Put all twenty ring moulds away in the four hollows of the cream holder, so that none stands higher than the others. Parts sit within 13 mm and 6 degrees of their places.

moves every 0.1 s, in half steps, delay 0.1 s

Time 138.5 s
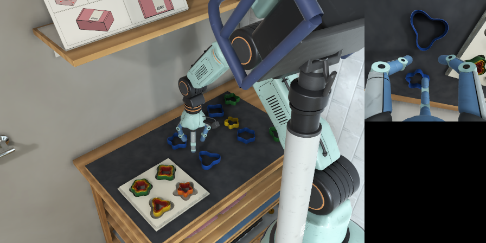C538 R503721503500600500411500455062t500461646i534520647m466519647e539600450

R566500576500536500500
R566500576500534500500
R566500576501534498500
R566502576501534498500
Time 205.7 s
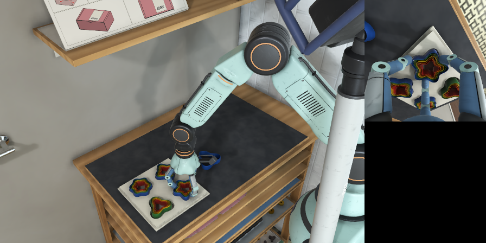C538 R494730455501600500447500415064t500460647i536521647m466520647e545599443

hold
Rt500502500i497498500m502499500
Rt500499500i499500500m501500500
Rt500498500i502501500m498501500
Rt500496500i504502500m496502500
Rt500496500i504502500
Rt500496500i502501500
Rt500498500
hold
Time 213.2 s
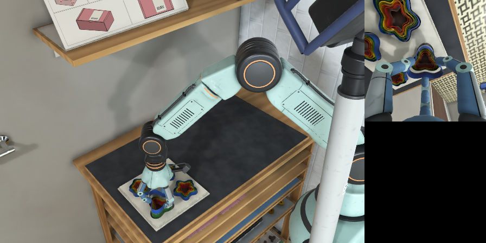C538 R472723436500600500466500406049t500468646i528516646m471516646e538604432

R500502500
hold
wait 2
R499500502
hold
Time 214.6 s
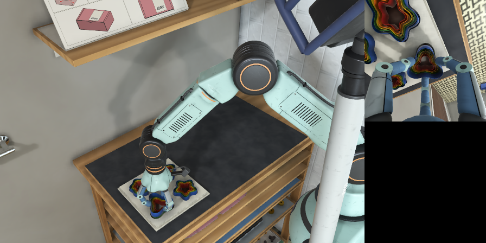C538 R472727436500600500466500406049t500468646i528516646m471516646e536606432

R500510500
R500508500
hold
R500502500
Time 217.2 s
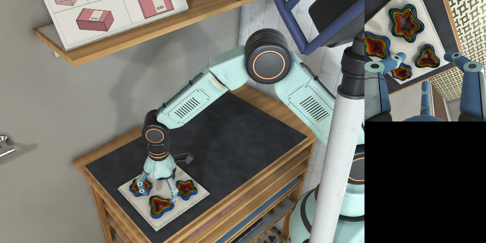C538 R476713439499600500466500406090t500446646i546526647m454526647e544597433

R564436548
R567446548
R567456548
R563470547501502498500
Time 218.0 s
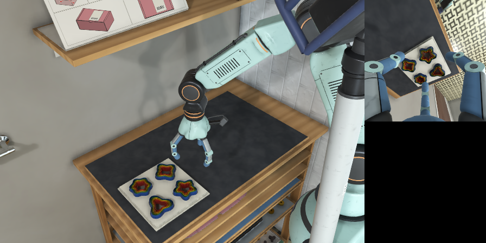C538 R503695458500600500464500407094t500445646i547528647m452527647e570582438

R509500508
R503500503
R500500500500502500500
R500500500
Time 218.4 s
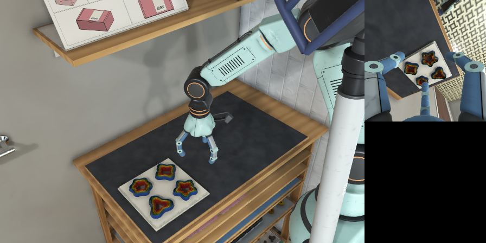C538 R506695460500600500464500407094t500445646i547528647m452527647e571581438

hold
hold
hold
hold
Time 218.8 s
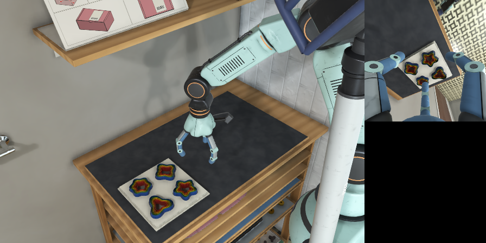C538 R506695460500600500463500407094t500445646i547528647m452527647e571581438

hold
hold
hold
hold
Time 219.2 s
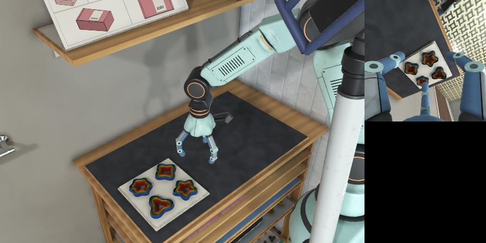C538 R506695460500600500463500407094t500445646i547528647m452527647e571581438

done
